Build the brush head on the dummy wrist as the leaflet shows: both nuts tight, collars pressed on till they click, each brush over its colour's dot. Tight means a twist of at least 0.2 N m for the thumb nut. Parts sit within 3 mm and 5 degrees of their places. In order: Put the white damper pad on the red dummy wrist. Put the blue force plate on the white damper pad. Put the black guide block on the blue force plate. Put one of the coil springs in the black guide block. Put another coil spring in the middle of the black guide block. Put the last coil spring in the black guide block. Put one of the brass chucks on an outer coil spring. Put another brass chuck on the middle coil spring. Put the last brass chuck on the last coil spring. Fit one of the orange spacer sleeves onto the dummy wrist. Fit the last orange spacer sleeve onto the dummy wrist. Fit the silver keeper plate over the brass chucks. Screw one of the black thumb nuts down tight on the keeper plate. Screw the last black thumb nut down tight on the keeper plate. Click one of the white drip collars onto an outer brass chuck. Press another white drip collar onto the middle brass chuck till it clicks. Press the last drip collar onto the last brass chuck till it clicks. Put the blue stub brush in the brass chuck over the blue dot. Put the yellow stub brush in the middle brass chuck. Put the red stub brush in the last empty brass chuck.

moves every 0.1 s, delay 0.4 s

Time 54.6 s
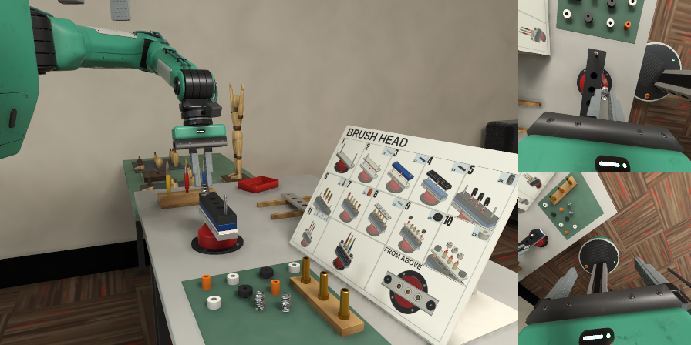C513 R460484360499600500496500400110e455470278 L468560468507597477406499466014e417484557

L499500499
hold
hold
hold
hold
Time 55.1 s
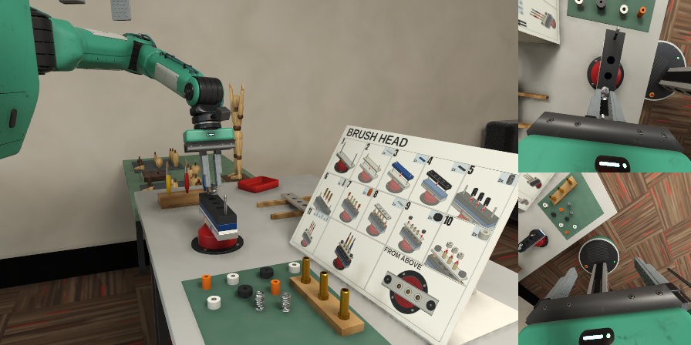C513 R460484360499600500496500400110e455470278 L471564478508597475406499466014e410485560

hold
hold
L499499498
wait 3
L497501500
L496503500
L497504500
L498503500
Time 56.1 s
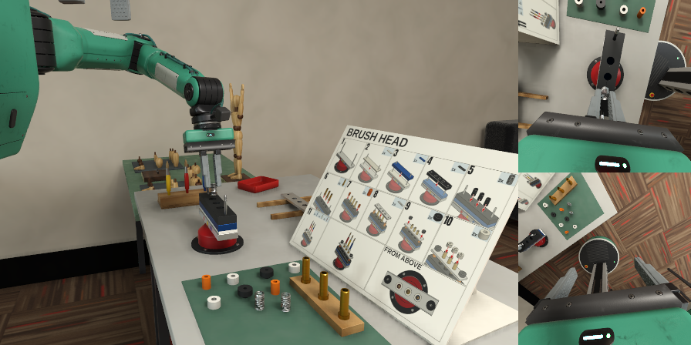C513 R460484360499600500496500400110e455470278 L471564477508597475406499466014e410485560

L499502500
L499501501
L498500502
L497500502
L498500501501500501500
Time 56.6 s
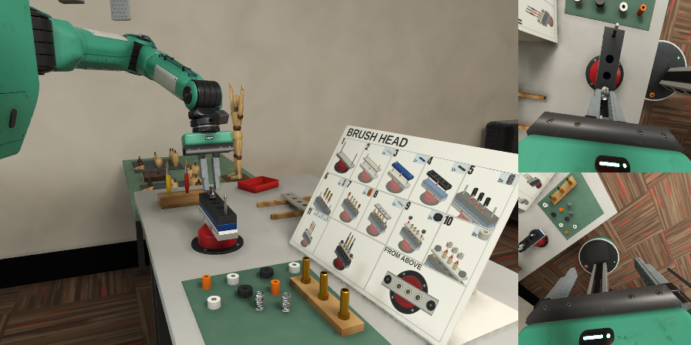C513 R460484360499600500496500400110e455470278 L471566478508597475406499466014e410486560

L499500500502500501500
L500501499506499502500
L500501497510499503500
L500501497511500504500
L500500496510501503500e528495489
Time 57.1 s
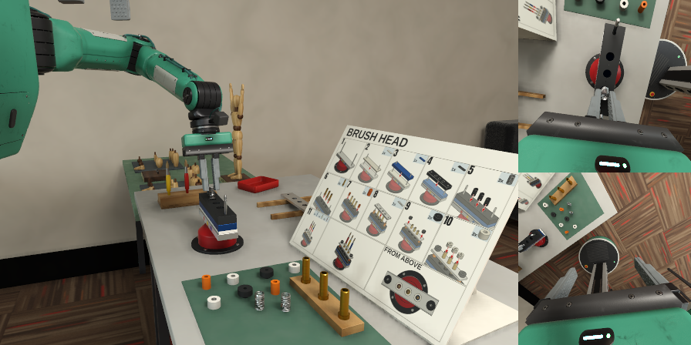C513 R459484360499600500496500400110e455470278 L470566479507597476406499466014e409486560

L500500497507500502500
hold
L499499500500500500500
hold
hold
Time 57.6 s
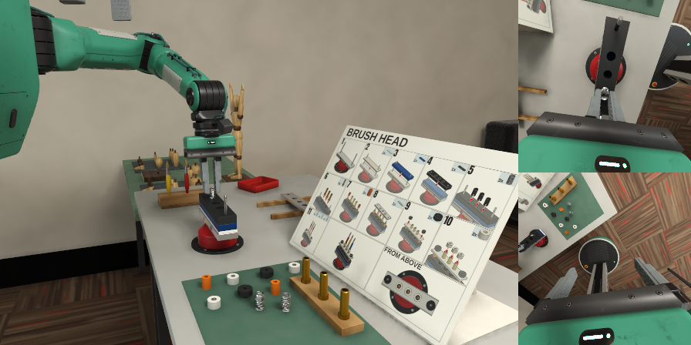C513 R460484360499600500496500400110e455470278 L471567478501600493406499466014e422484556

L499500498502500501500
L499501498504500501500
L500503498505500501500
L499505498504500501500
L499506498
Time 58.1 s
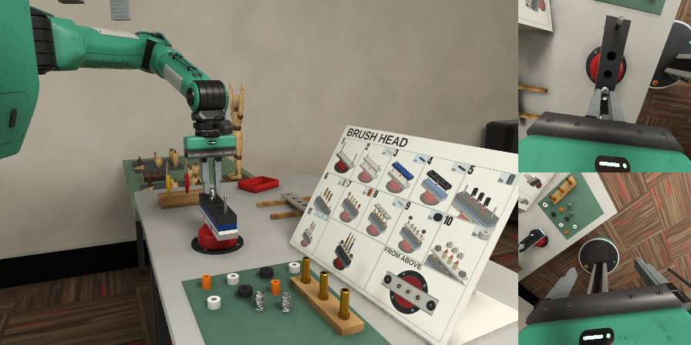C513 R459484360499600500496500400110e455470278 L471567478501600493406499466014e422484556

L499506499
hold
hold
hold
L499500499500500500515
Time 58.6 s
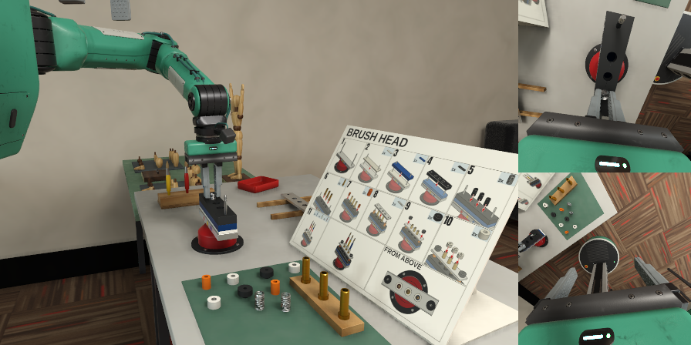C513 R460484360499600500496500400110e455470278 L471570477499600500406499466014e427485553

hold
hold
L499499499
hold
hold
L498488494
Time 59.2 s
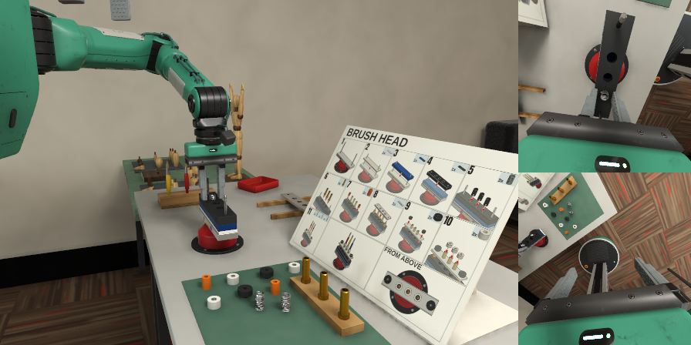C513 R460484360499600500496500400110e455470278 L471571477499600500406499466029e427485553

L496480486
L494483469
L491492453
L490500446e548501466
L491505444e549503462
L494507443e549507455
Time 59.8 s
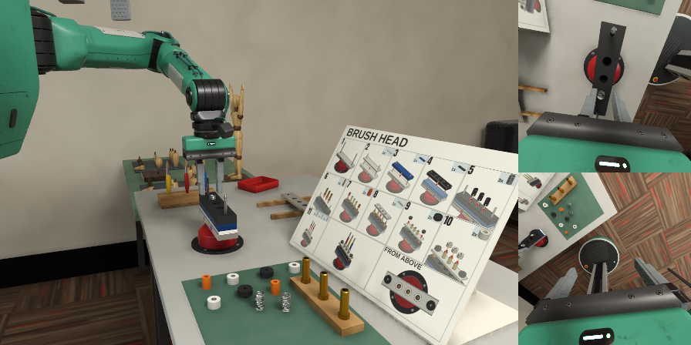C513 R459484360499600500496500400110e455470278 L470565471499600500406499466029e431484551

L499508444e545511453
L507507445e541510450
L515507448e535508450
L524508451e530507451
L531508454
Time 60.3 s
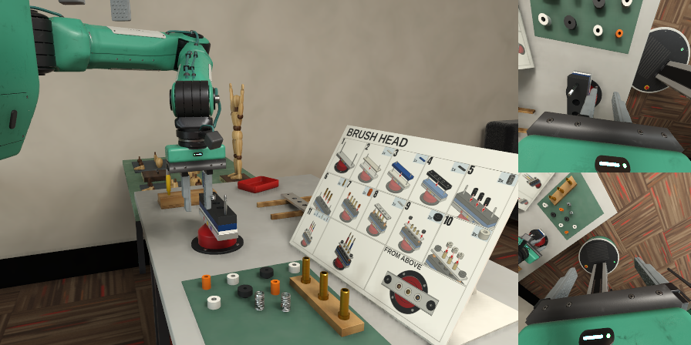C513 R460484360499600500496500400110e455470278 L467568444499600500406499466029e452486535

L536508459
L539508463
L539511466
L536515469
L525518479
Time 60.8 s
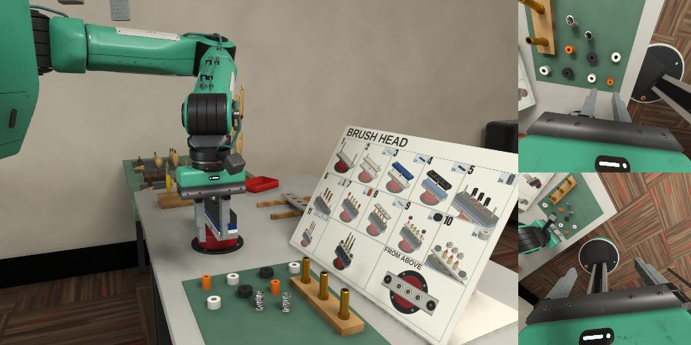C513 R460484360499600500496500400110e455470278 L479572418499600501406499466029e471490509

L514517490e503509484
L505511498
L502504500
hold
hold
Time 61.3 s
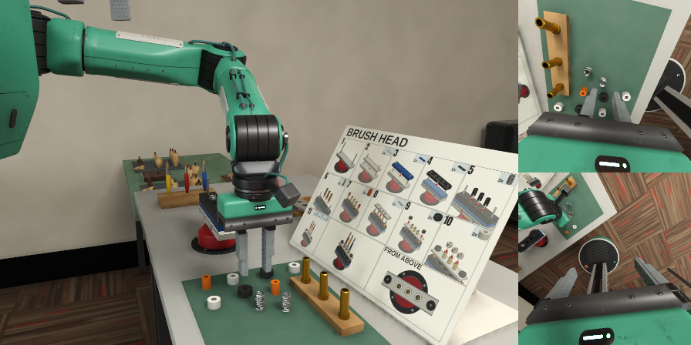C513 R460484360499600500496500400110e455470278 L497580402498600501406499466029e477497489

hold
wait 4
L499500502
hold
hold
L499499501
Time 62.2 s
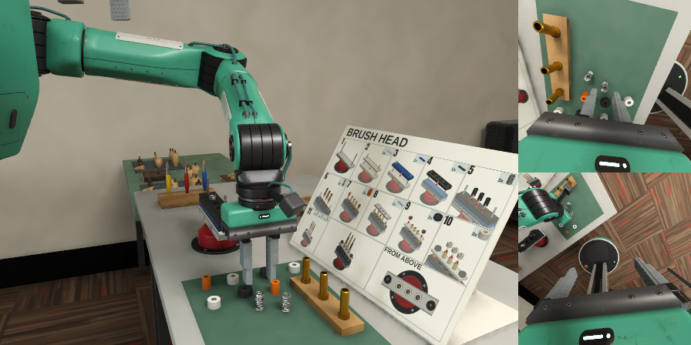C513 R460484360499600500496500400110e455470278 L498583402499600500406499466029e478498488

hold
L499500501
L499508500
L499517500
L499518500
L499514501
L499506501
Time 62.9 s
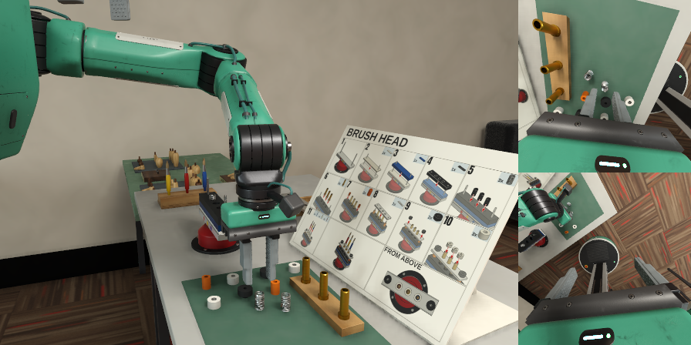C513 R460484360499600500496500400110e455470278 L498583403499600500406499466029e477498488

hold
hold
L499499500500500500471
hold
hold
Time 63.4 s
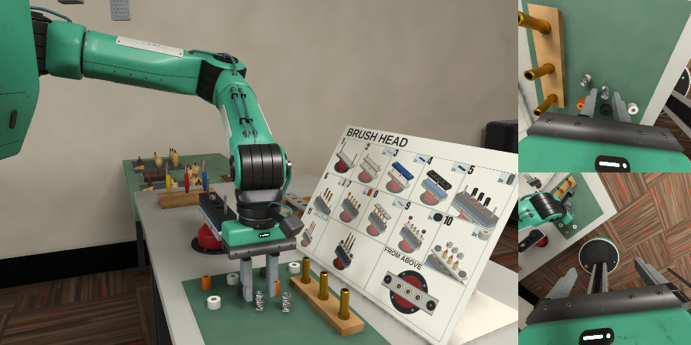C513 R460484360499600500496500400110e455470278 L498590402499600500406499466029e477502487

L499500501
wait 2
L497487502499500500500
L493475505498500499500
L483468514497500499500e496482526
L472468523496500499500e492480536
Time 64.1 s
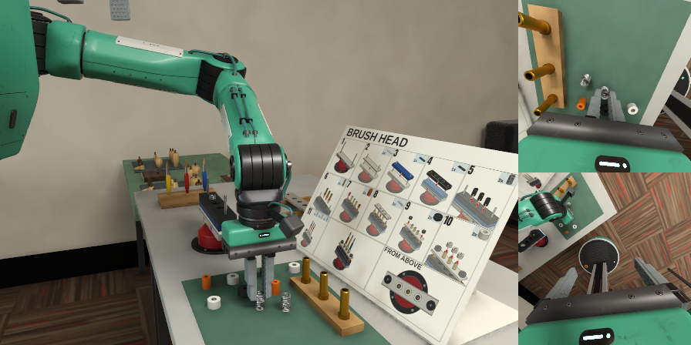C513 R460484360499600500496500400110e455470278 L498590402499600500406499466015e477502487

L464472529496500499500
L461479533496500499500
L461483536496500499500
L464484539496500499500
L470484543496500499500e469490551
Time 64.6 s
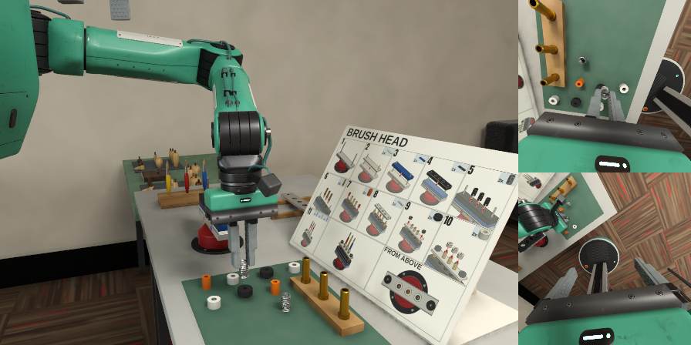C513 R459484360499600500496500400110e455470277 L487576411501600494406499466015e473494502

L477484547496500499500e462489554
L486484550496500499500e455488555
L495484553496500499500
L503485554496500499500
L508487552496500499500
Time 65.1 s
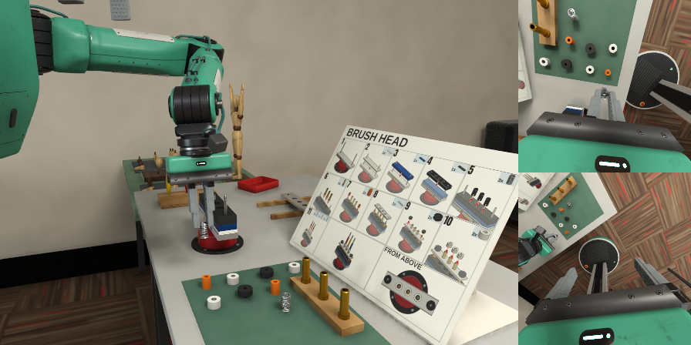C513 R460484360499600500496500400110e455470277 L470567432504599486406499466015e458489529

L510490552496500499500
L510495548497500499500
L507505534498500499500
L504512518499500499500
L502510506
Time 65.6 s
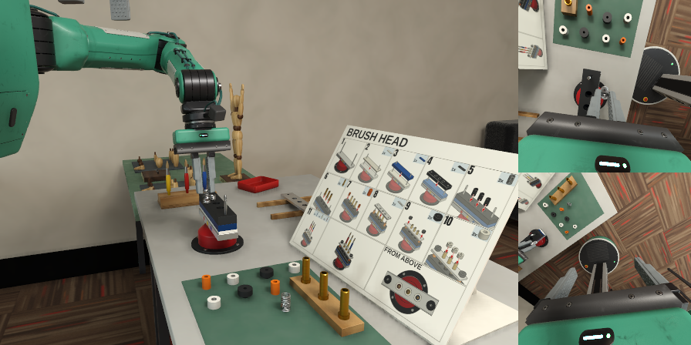C513 R460484360499600500496500400110e455470277 L471560457506598479406499466015e433485549

L500504501
hold
hold
hold
hold
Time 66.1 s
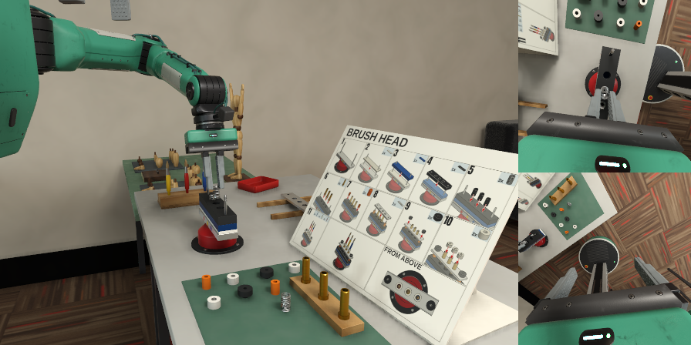C513 R460484360499600500496500400110e455470277 L474563470508597476406499466015e418486557

hold
hold
hold
L499499498
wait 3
L499502499499500500500
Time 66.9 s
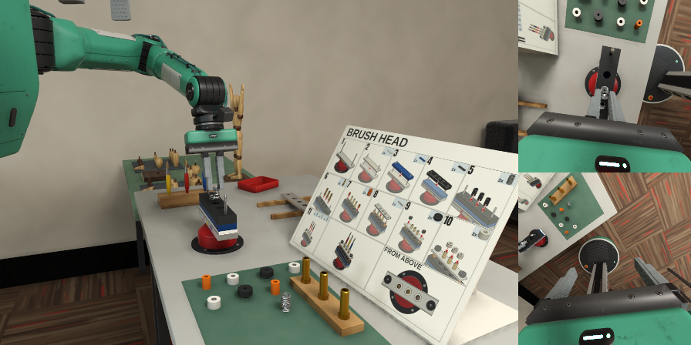C513 R460484360499600500496500400110e455470278 L474563470508597476406499466015e418486557

L499505499
L499505500
L499503500
L499501501
L498501501
L498500502
